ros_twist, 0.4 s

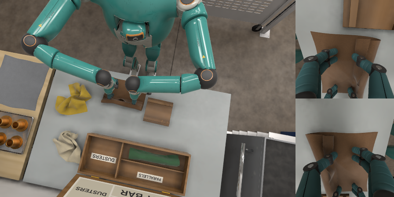R 414 -68 875, 1 0 -100, -100 3 -1, 35, tips 0 -27 145, 12 25 147, -12 25 147. L 418 69 875, 2 0 -100, 100 -2 2, 35, tips 0 26 145, 12 -25 146, -12 -25 146. Base. Camera 578 163 1804, -16 -3 -99, -20 98 0

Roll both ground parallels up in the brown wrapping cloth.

right_twist: {linear: {x: -0.030, y: -0.001, z: -0.004}, angular: {x: 0.01, y: 0.12, z: 0.00}}
right_gripper: {position: 0.035}
right_thumb: {thumb_x: 0.000, thumb_y: 0.000, thumb_z: 0.000}
right_index: {index_x: 0.000, index_y: 0.000, index_z: 0.000}
right_middle: {middle_x: 0.000, middle_y: 0.000, middle_z: 0.000}
left_twist: {linear: {x: -0.031, y: 0.001, z: -0.006}, angular: {x: 0.01, y: 0.12, z: 0.00}}
left_gripper: {position: 0.035}
left_thumb: {thumb_x: 0.000, thumb_y: 0.000, thumb_z: 0.000}
left_index: {index_x: 0.000, index_y: 0.000, index_z: 0.000}
left_middle: {middle_x: 0.000, middle_y: 0.000, middle_z: 0.000}
cmd_vel: {linear: {x: 0.000, y: 0.000}, angular: {z: 0.000}}
